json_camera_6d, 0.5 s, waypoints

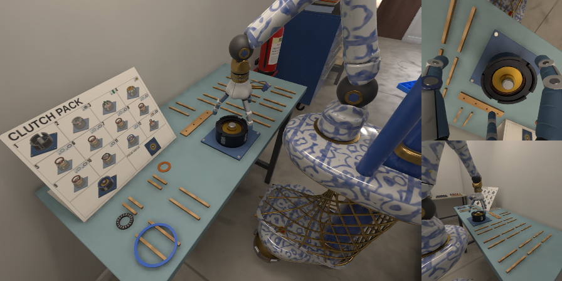R 104 -106 835, 5 67 74, -58 62 -53, 142, tips 0 -88 143, 76 43 143, -76 44 144. Base. Camera 604, 0 -72 -69
{"arm": {"position": [0.104, -0.106, 0.835], "rotation": [0.813, 0.401, -0.422, -0.580, 0.622, -0.526], "gripper": 0.142, "thumb": [0.000, -0.088, 0.143], "index": [0.076, 0.043, 0.143], "middle": [-0.076, 0.044, 0.144]}, "base": [0.000, 0.000, 0.000]}

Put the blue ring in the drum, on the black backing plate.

{"arm": {"position": [0.103, -0.105, 0.836], "rotation": [0.813, 0.400, -0.422, -0.579, 0.623, -0.526], "gripper": 0.142, "thumb": [0.000, -0.088, 0.143], "index": [0.077, 0.043, 0.143], "middle": [-0.076, 0.045, 0.143]}, "base": [-0.001, 0.014, 0.000]}
